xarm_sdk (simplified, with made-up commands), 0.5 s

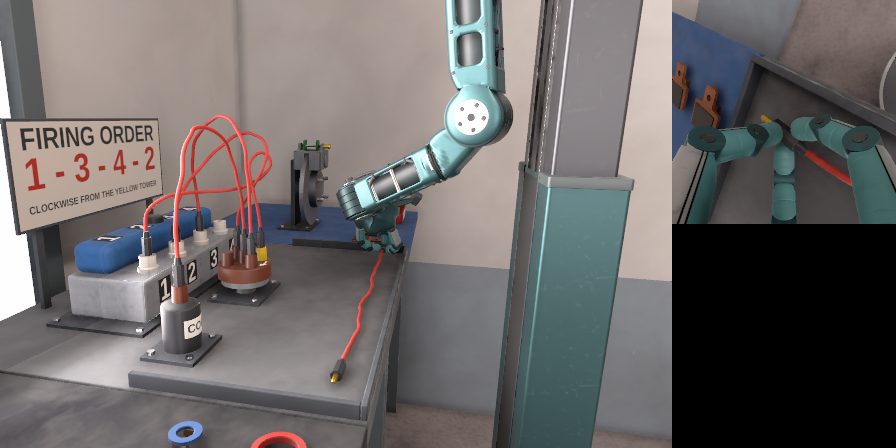R 190 -249 842, -11 -62 -78, 14 76 -63, 12, tips 0 -11 148, 14 8 151, -14 8 151. Base. Camera 98 814 1130, 19 -96 -22, -98 -19 2
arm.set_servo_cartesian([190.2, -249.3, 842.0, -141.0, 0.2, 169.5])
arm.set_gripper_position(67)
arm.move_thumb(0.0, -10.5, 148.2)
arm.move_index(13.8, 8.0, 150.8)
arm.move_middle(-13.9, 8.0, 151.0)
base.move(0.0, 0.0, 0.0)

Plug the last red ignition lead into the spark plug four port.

arm.set_servo_cartesian([205.6, -246.1, 870.9, -146.2, 1.6, 168.0])
arm.set_gripper_position(0)
arm.move_thumb(0.0, -10.5, 148.6)
arm.move_index(4.2, 2.3, 145.9)
arm.move_middle(-4.2, 2.4, 146.1)
base.move(-0.1, 0.0, 0.0)
